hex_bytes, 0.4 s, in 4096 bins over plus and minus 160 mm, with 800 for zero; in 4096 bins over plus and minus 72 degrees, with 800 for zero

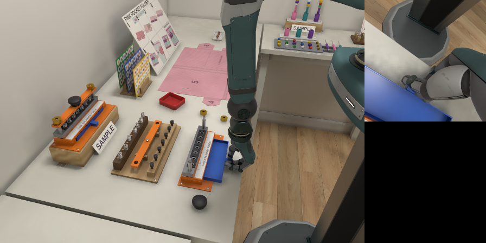R 143 669 663, -51 83 21, 78 56 -29, 0, tips 47 48 119, 20 46 120, 5 42 113. Base. Camera 1486, 0 60 80, 100 0 0

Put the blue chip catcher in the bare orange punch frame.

7EE7998498077FA807FFF800800800800800800800800800800800800
